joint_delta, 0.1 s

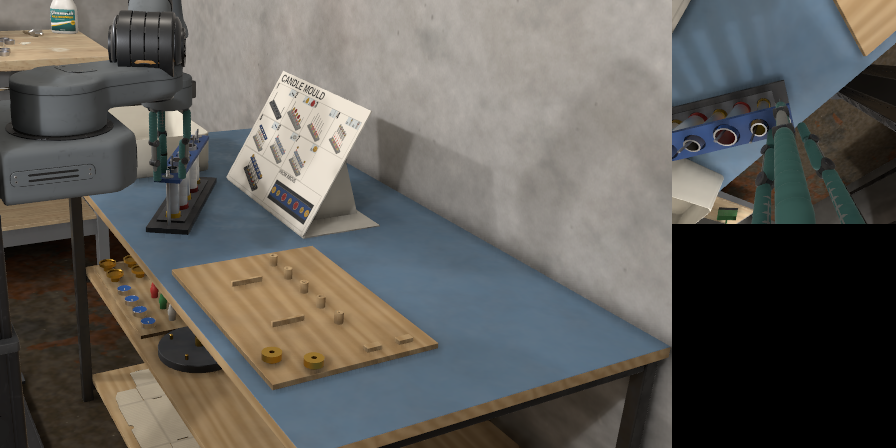R joints -16 -50 43 117 -5 24 61, 345 349 133, -1 0 -100, -4 -100 0, 45. Torso joints 869. Base. Camera -216 -1268 693, 48 80 -37, 87 -50 5

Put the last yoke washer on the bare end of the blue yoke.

R499501486503496512496501 B500500500
